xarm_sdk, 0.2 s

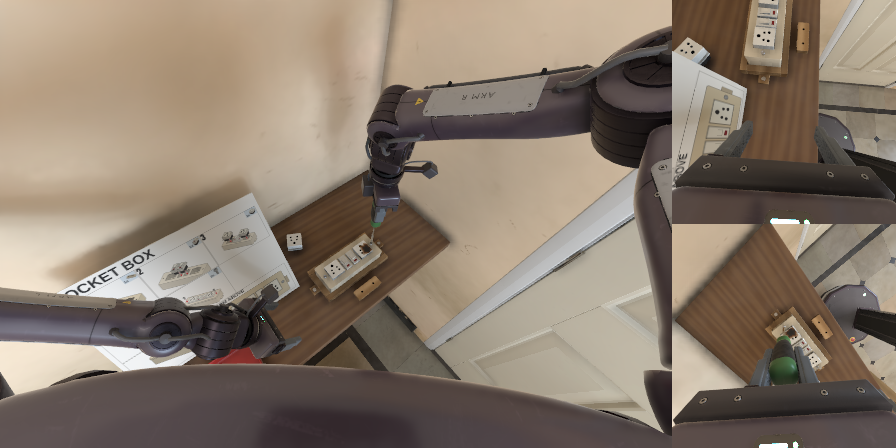R 542 -66 205, 0 0 -100, -99 -14 0, 29. L 293 138 92, 32 -37 -87, -75 -66 0, 88. Base. Head 4 57. Camera 127 7 775, 55 4 -84, 7 -100 0
right.set_servo_cartesian([542.5, -65.7, 205.5, -180.0, 0.2, -82.2])
right.set_gripper_position(224)
left.set_servo_cartesian([293.4, 138.1, 91.5, 179.9, -29.2, -48.5])
left.set_gripper_position(682)
base.move(0.0, 0.0, 0.0)
head.move(4.0, 56.6)

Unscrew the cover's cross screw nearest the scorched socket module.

right.set_servo_cartesian([542.9, -64.8, 208.7, -180.0, -0.2, -99.7])
right.set_gripper_position(0)
left.set_servo_cartesian([293.4, 138.0, 91.7, 179.9, -29.2, -48.5])
